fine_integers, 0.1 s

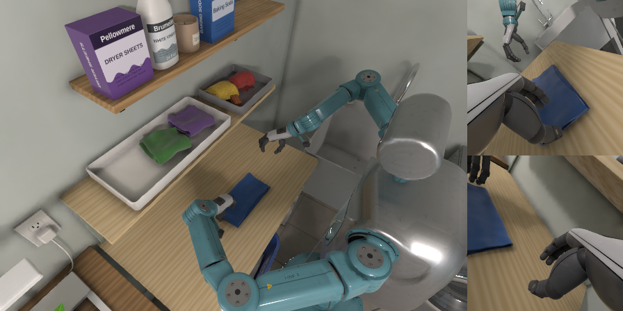R 509 -145 963, 14 7 -99, 87 46 15, 42, tips 15 18 124, 21 75 125, 4 76 125. L 504 195 913, 0 -16 -99, 1 99 -16, 47, tips 15 -16 124, 21 -78 125, 4 -78 126. Base. Camera 229 590 1787, 36 -56 -75, -82 -57 3
50863,-14514,96258,15780,26169,2046,4247,1545,1812,12396,2107,7523,12521,413,7595,12527,50356,19537,91310,-94,-31305,2579,4693,1499,-1574,12431,2117,-7756,12549,408,-7778,12553,0,0,0

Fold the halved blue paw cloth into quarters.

50857,-14505,96247,15780,26171,2045,4262,1558,1786,12397,2111,7543,12524,415,7566,12481,50330,19454,90408,-233,-31331,2449,4711,1506,-1549,12431,2115,-7793,12536,420,-7806,12550,0,0,0
